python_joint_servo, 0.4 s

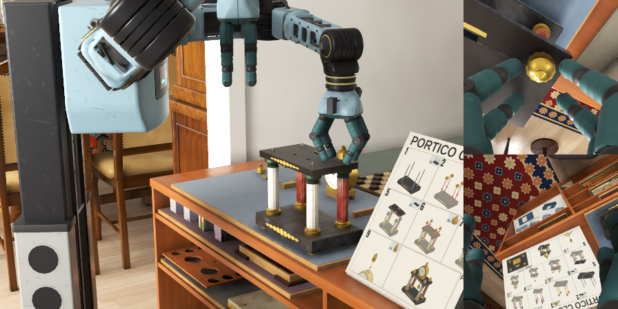R joints 127 73 -83 136 130 -110 -19, 268 -232 424, 0 0 -100, 0 100 0, 112, tips 19 -66 131, 19 66 131, -19 66 131, -19 -66 131. L joints 92 26 -97 95 -88 83 37, 466 56 209, 0 0 -100, 85 -52 0, 32, tips 18 24 131, 19 -24 131, -19 -24 131, -19 24 131. Torso joints 749. Base. Camera 276 -1463 603, -2 97 -25, 100 1 -2
right.servo_j([2.222, 1.268, -1.453, 2.373, 2.268, -1.913, -0.329])
right.gripper.move(0.112)
right.move_thumb(0.019, -0.066, 0.131)
right.move_index(0.019, 0.066, 0.131)
right.move_middle(-0.019, 0.066, 0.131)
right.move_ring(-0.019, -0.066, 0.131)
left.servo_j([1.609, 0.445, -1.698, 1.653, -1.545, 1.456, 0.651])
left.gripper.move(0.032)
left.move_thumb(0.018, 0.024, 0.131)
left.move_index(0.019, -0.024, 0.131)
left.move_middle(-0.019, -0.024, 0.131)
left.move_ring(-0.019, 0.024, 0.131)
torso.move(0.749)
base.move(0.000, 0.000, 0.000)

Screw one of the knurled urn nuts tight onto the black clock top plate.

right.servo_j([2.244, 1.274, -1.484, 2.381, 2.264, -1.902, -0.335])
left.servo_j([1.612, 0.408, -1.711, 1.564, -1.535, 1.447, 1.582])
left.move_index(0.019, -0.024, 0.132)
left.move_ring(-0.019, 0.023, 0.131)
torso.move(0.752)
